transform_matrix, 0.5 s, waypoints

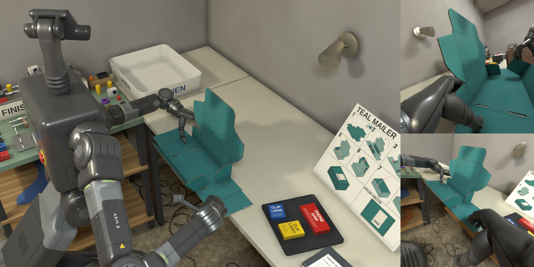R 303 -267 809, -7 43 -90, 87 48 16, 80, tips 15 -1 124, 21 94 125, 4 95 125, -13 95 122, -27 94 107. L 507 139 781, -12 -66 -74, -60 65 -47, 75, tips 26 -5 123, 21 -94 125, 4 -94 125, -12 -95 122, -28 -95 107. Base. Camera -192 -1135 1894, 39 69 -60, 86 -51 -2
right matrix: -0.497 0.865 -0.070 0.303 0.769 0.476 0.426 -0.267 0.401 0.158 -0.902 0.809; gripper: 0.080; thumb: 0.015 -0.001 0.124; index: 0.021 0.094 0.125; middle: 0.004 0.095 0.125; ring: -0.013 0.095 0.122; little: -0.027 0.094 0.107
left matrix: -0.791 -0.600 -0.121 0.507 -0.389 0.645 -0.657 0.139 0.473 -0.472 -0.744 0.781; gripper: 0.075; thumb: 0.026 -0.005 0.123; index: 0.021 -0.094 0.125; middle: 0.004 -0.094 0.125; ring: -0.012 -0.095 0.122; little: -0.028 -0.095 0.107
base: 0.000 0.000 0.000

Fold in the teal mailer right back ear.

right matrix: -0.247 0.969 0.027 0.296 0.734 0.169 0.658 -0.257 0.632 0.182 -0.753 0.789; thumb: 0.014 -0.001 0.124; ring: -0.013 0.095 0.121; little: -0.028 0.097 0.107
left matrix: -0.797 -0.593 -0.112 0.501 -0.383 0.641 -0.666 0.135 0.466 -0.488 -0.738 0.763; gripper: 0.090; thumb: 0.011 0.011 0.119; index: 0.022 -0.093 0.125
